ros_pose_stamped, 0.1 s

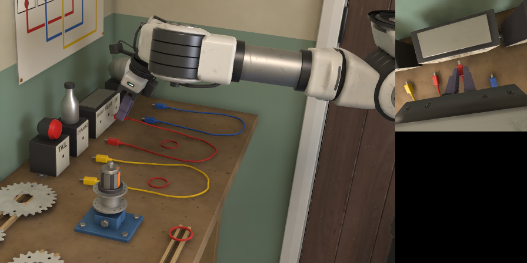R 781 -295 46, 36 -4 -93, -11 -99 0, 12. Base. Camera 453 935 586, 11 -90 -41, -99 -15 8
pose: {position: {x: 0.7808, y: -0.2953, z: 0.0456}, orientation: {x: 0.981, y: -0.052, z: 0.185, w: 0.012}}
gripper: {position: 0.0118}
base: {forward: 0.0000, left: 0.0000, turn_left: 0.000}

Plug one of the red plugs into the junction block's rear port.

pose: {position: {x: 0.7879, y: -0.2978, z: 0.0450}, orientation: {x: 0.981, y: -0.052, z: 0.186, w: 0.012}}
gripper: {position: 0.0004}
